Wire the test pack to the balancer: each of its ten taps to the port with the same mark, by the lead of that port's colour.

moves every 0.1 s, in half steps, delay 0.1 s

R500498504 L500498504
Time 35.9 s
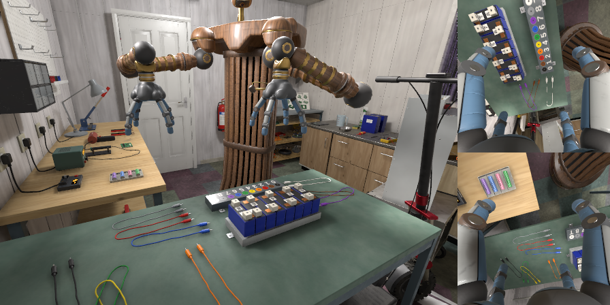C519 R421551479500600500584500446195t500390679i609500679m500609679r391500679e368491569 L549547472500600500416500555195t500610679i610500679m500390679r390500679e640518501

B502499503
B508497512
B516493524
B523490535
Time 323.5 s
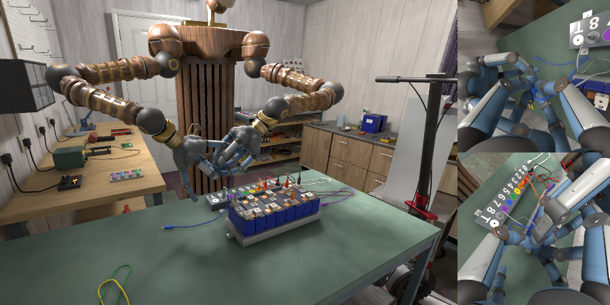C519 R491582429567571522531499405006t500488663i615500677m500513663r385500677e354504459 L495576429432570479526550583014t500516679i518500680m501482680r484500679e618518517

Li492500499m499507499r501500500
Li492501499m499507499r500500499
Li497501498m499508498
Lt500495498i491500495m499508496r509499496
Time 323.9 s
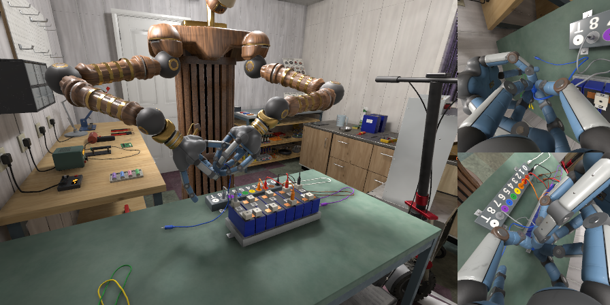C519 R491582429567571522531499405006t500488663i615500677m499513663r385500677e354504460 L495576429432570479526550582011t500517679i514500681m501486681r485501680e618518517

Lt500488493i481500488m500518488r520499489
Lt500481489i472500481m500526481r529500482
Lt500481488i469500479m499529479r530500480
Li470501480
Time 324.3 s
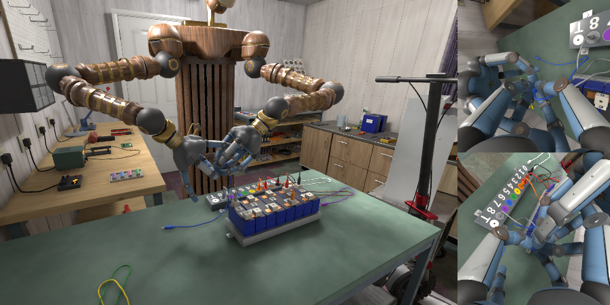C519 R492582429567571522531499405006t500487663i615500677m499513663r385500677e354504459 L495576429432570479526550582007t500515678i513499680m501489679r486500679e618518517

Lm499527481
hold
Li471501481
Rt500505496m501492494
Rt500501500m500499500
Rt500499500m500501500
Rt500498500m500502500
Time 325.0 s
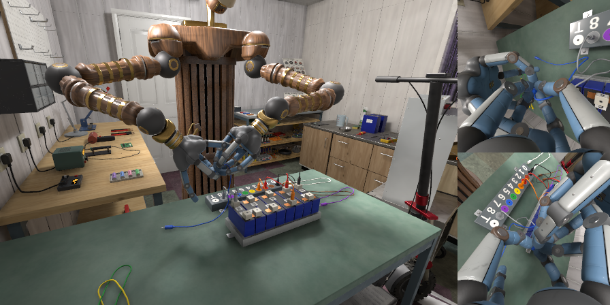C519 R492582429567571522531499405007t500487663i615500677m499513663r385500677e354504459 L495576429432570479526550582006t500515678i512499680m501489679r487500679e618518517

Rt500498499m500502499 Lt500484491i474501483m499524484r527501483
Rt500498499m500502499 Lt500487493i479502487m499519488r522501487
Rt500493499i513500494m501508499r487500493
Rt500492499i517500491m502508499r483500491
Ri520500488r479500487 Li479501487
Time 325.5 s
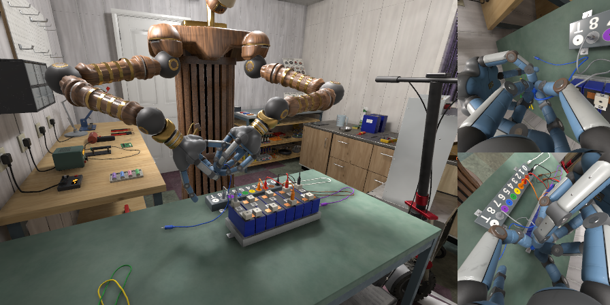C519 R491582429567571521531499405015t500483663i618500676m499517663r383500677e354504459 L495576429432571479526550583007t500516679i512499680m501489679r486500679e618518517

Rt500499500i516500489m501502500r484500489
R500500502i521500485m500499501r486500489 Lt500485491i477501485m499522486r525501484
R494506500i522500484r490500492 Lt500483490i474501483m499524484r528501482
R488510499i522500483 Lt500481488i472501481m499527482r530501480
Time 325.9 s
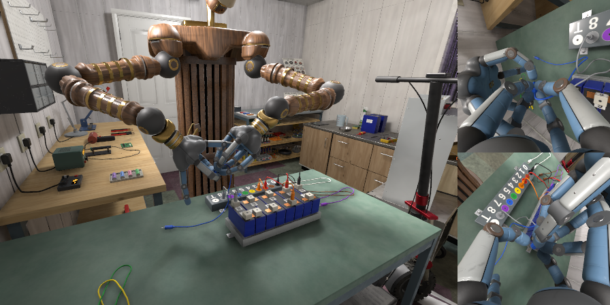C519 R491582429567571521531499405026t500477663i629500670m500523662r361500663e354503459 L495576429433571479526550583007t500516679i512499680m501489679r486500679e618517517

R486510499i520500482
R478518497i517500484
R466530492i514500486e489534519
R447518486i510500490e479522525 Lt500483490i475502484m499523484r527502482
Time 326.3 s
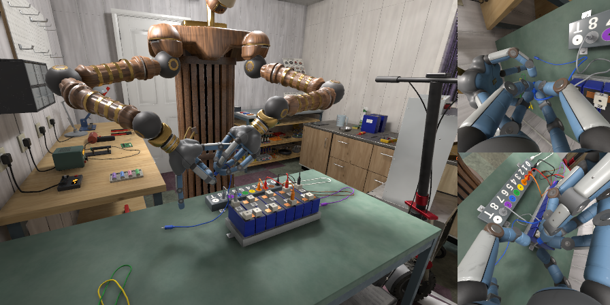C519 R487586428567571521531499405024t500478663i647500656m500522663r355500658e352506461 L495576429433571479527550583006t500515678i512499680m501489679r487500679e617517516

R431484483i497500503e469500529 Lt500487492i480502488m499519488r523502486
R423452480i494500506e463482532
R421436480i493500507e463470532 L502496504
R427458483499502514500e479446513
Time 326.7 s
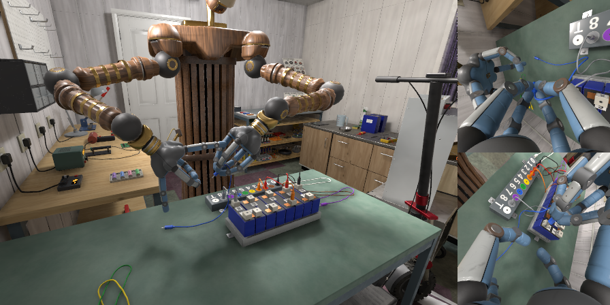C519 R473584423567571521531499405024t500478663i651500653m500522663r355500658e345506469 L495576429432571479526550583007t500516679i512500680m501489679r487500679e617518517

R435506489496506538500e505402480
R448550494491510556500
R456580498489512567500
R460586500487512565500
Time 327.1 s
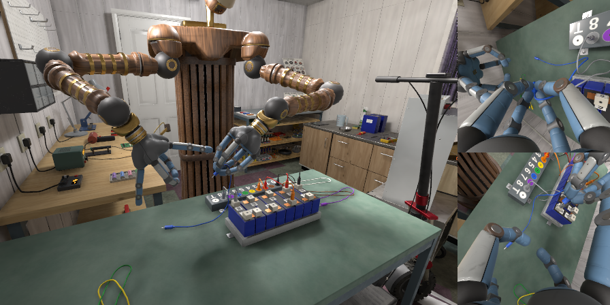C519 R457585419549586515526502404024t500478663i647500657m500522663r355500658e344487467 L495576430432571479526550583007t500516679i512500680m501489679r487500679e618518517

R462582502485512559500
R468566501486510549500e599456433
R478546501490508535500e582480448
R488526503493504520500
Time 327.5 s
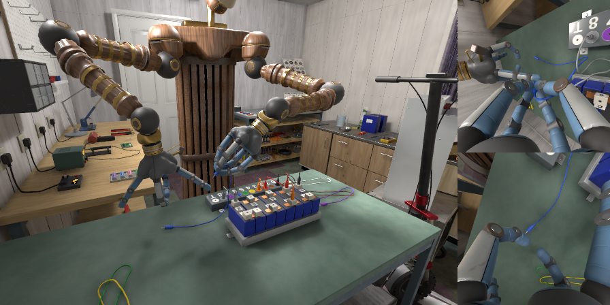C519 R448603418510599503517501401024t500478663i646500657m500522663r355500658e364471452 L495576429432571479526550583007t500516679i512500680m501489679r487500679e618518517

R496510504496502510500 Lt501486492m499518489
R500500504
hold
hold
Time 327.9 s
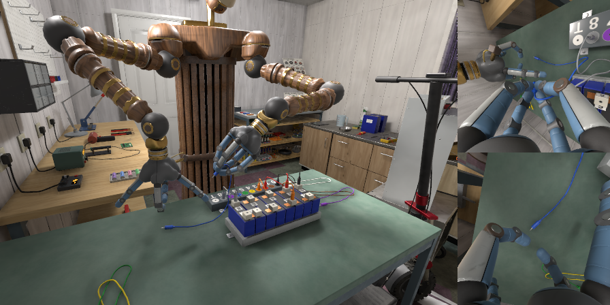C519 R446607418500600500514500401024t500478663i646500657m500522663r355500658e370470449 L495576429432571479526550583007t500516679i512500680m501489679r487500679e617517517

R502528504
R502558504e502566490
R502570504e496590494
R502566504
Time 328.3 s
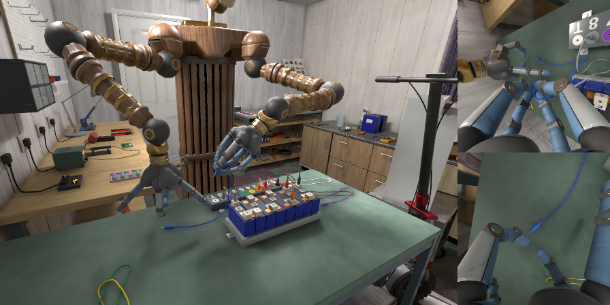C519 R446613418500600500514500401024t500478663i646500657m500522663r355500658e370476448 L495576430432571479526550583007t500516679i512500680m501489679r487500679e617517517

R500556506500500500500
R502544504e502558500 Lt501486492i480502488r524502485
R502534504e492556506
R500524502e494544506
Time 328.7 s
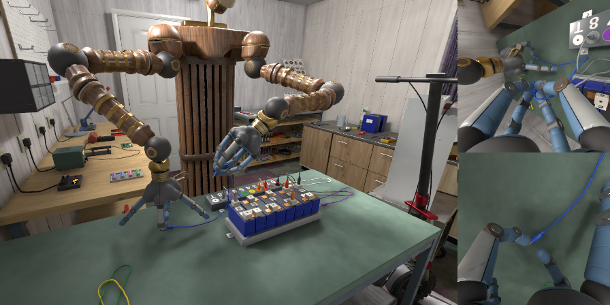C519 R446627418500600501514501401024t500478663i646500657m500522663r355500658e369491448 L495576429432571479526550583007t500516679i512500680m501489679r487500679e617517517

R500518502
R502512502
R502508504
hold
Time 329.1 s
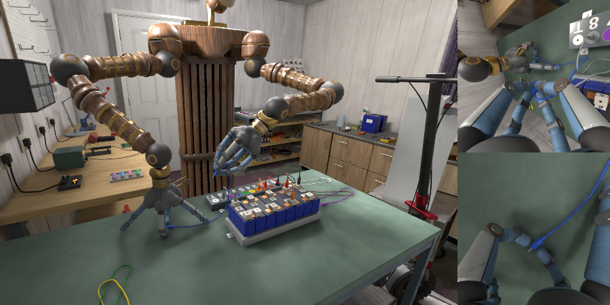C519 R446632418500600500514500401024t500478663i646500657m500522663r355500658e369497449 L495576429432571479526550583007t500516679i513500680m501489679r487500679e617517517

hold
Rt500504500m500495500
Lt501485491m499517489
Rt500504500
R500498504t500504501m500496501
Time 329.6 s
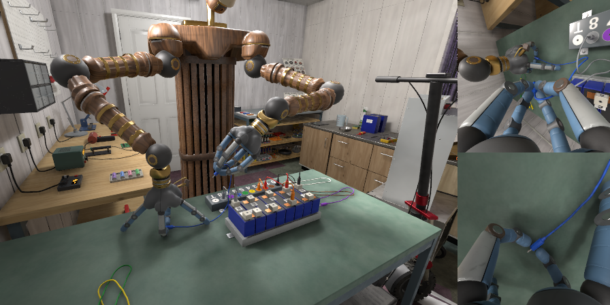C519 R446632418500600500514500401017t500481662i646500657m500518662r355500658e368497449 L495576429432571479526550583007t500516679i513500680m501489679r487500679e617517517

Rt500504501m500496501
Rt500504500m500496500
Rt500501500m500499500
Rt500503497i497500503m500494496r502500502
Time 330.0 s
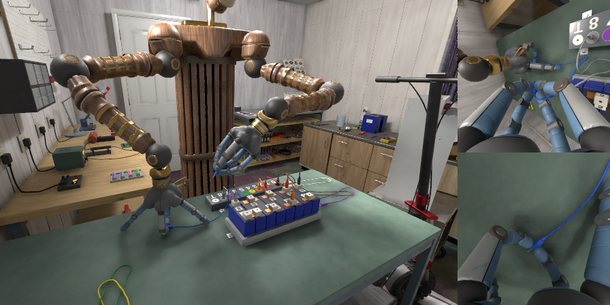C519 R446631418500600500514500401009t500485663i646500657m500514663r355500658e368497449 L495576429432571479526550583007t500516678i513500680m501489679r487500679e617517517

Rt500507494i493500506m500489491r508500506
Rt500510492i493500506m500485488
Rt500509493i492500506r508500506 Lt501485491i481502489m500517490r525503484
Ri492500506r508500506
R502494502t500509494i492500506m500486490r508500506 L502498504502498500500
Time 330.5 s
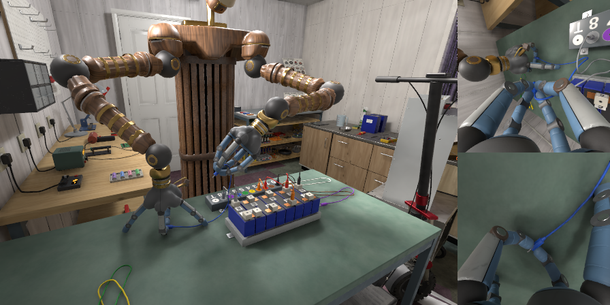C519 R446632418500600500514500401006t500487662i640500663m500513661r361500663e368497449 L495576429432571479526550583007t500516678i513500680m501489679r487500679e617517517

R500476502i492500506r508500505 L510494504512488497500
R500454504i492500505r508500505 L518492501526476493500e497456480
R504436508500498498500i492500505r508500505 L524488501535464488500t501484491i479502487m499518489r526503483
R511428516502498492500i492500505r508500505e482458509 L528486503539456484500t501482489i476502485m499521487r529503481e493466482
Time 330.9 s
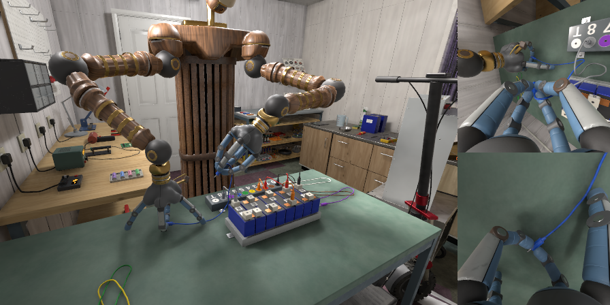C519 R446627419500600500514500401006t500487662i631500669m500513662r370500669e367494449 L497576429436574480519541589007t500516678i513500680m501489679r487500679e618513515

R517418527505496482500i492500505r508500505e461460522 L532486503541452482500t501481488i474502483m499523485r531502478e485428469
R526406539509494474500i492500504r509500504e446468537 L534488502539450482500t501480487i473502482m499525483r532502477e480406463
R528402543509494470500e440476547 L534488500537448480500t501480487m499524484e477424469
R530402545509494470500r505500502e440482549 L532494503535446480500t501480487e473442471
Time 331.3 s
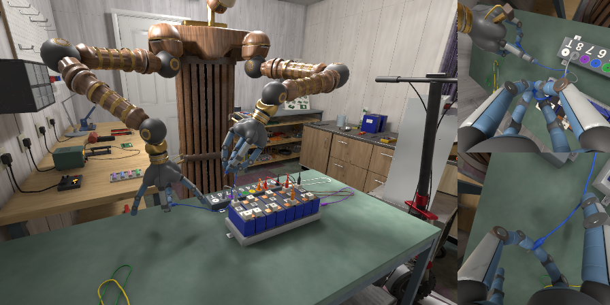C519 R450609424512599504518501402006t500487662i622500675m500513662r379500675e358484455 L504574429452586484487511599006t500515678i513500680m501489679r487500679e616496509

R532402545508494468500i496500501e444492551 L532494501531444481500t501480487e471446471
R534402544508494468500 L532494501527444479500t501480487r532503477e465446472
R534402544506494468500 L532498501525442479500t502480487e463452472
R532400545506494468500 L530496499523442477500t502480487e463456474
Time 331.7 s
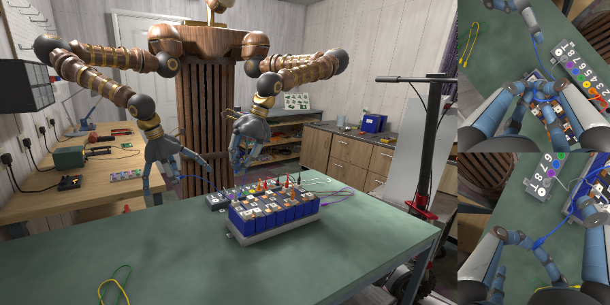C519 R457587434534593510522503403006t500487662i616500676m500513662r384500676e345480466 L512573430470595490447492585006t500515678i513499680m501489679r487500679e610483504

R534404548506494466500 L528498501519442475500t502480487e455456470
R539412554508494466500 L526506503515440475500t502480487e455466472
R541422556506494468500 L526510503511444477500t502480487e457476474
R545436556505496472500 L528518501509454480500t502480487e463488478
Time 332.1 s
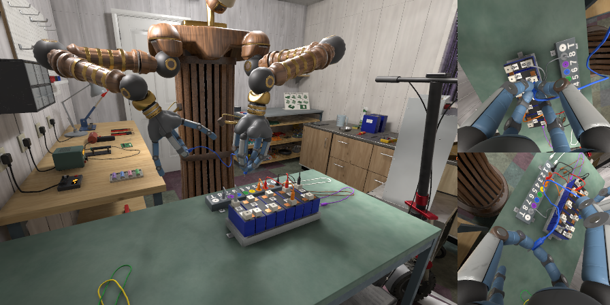C519 R464566444555582516527501404006t500487662i615500677m500513662r384500677e335483478 L519574430490599496414493551006t500515678i513499680m501489679r487500679e602474498

R538452548505498478500 L520536501505474488500t502480487e475510483
R528468537503498484500 L510548502t502480487e487528489
R517484521 L504534504t502482489i476502485m498521487r529503480
Lt502485492i480502489m498516491r525503484
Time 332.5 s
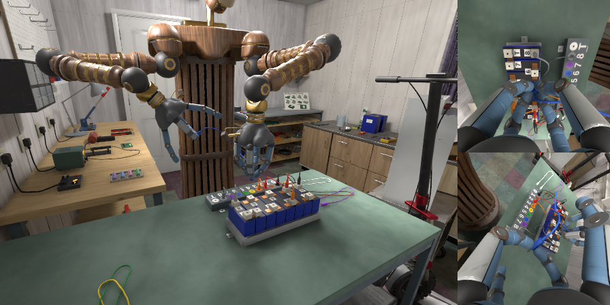C519 R472555455567572520529500404006t500487662i615500677m500513662r384500677e331489483 L523581429500600500405500531006t500515678i513499680m501489679r487500679e597475495

R502498504 L500496504498500500500t502485491
R500498504500498498500 Lt502485491i480502488
L500498502t502485491m498516490
Lt502485491
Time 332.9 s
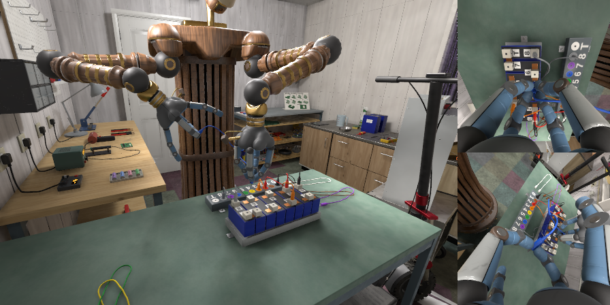C519 R473554456568571521530499405006t500487662i615500677m500513662r384500677e331491483 L523582430500600500405500531007t500515678i513499680m501489680r487500679e597475495

Lt502485491
Lt502485491
Lt502485491
Lt502485491
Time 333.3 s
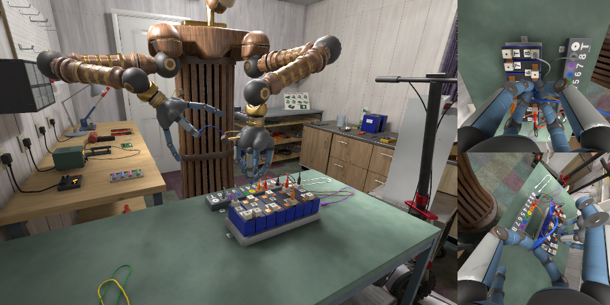C519 R473554455568571521530499405006t500487662i615500677m500513662r384500677e331491483 L523583430500600500405500531007t500515678i513499680m501489679r487500679e597475495

Lt502485491
L502502504t502485491
L502514504t502485491
L502526504t502485491
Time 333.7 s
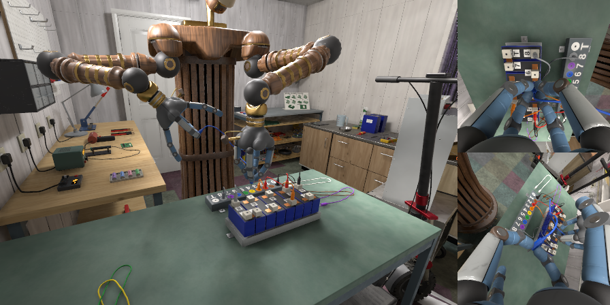C519 R473554456568571521530499405006t500487662i615500677m500513662r384500677e331491483 L523583430500600500405500531007t500515678i513499680m501489679r487500679e597475495

L500532504t502485491
L500532502t502485491
L502528502t502485491e490516492
L502522504t502485491m498515491
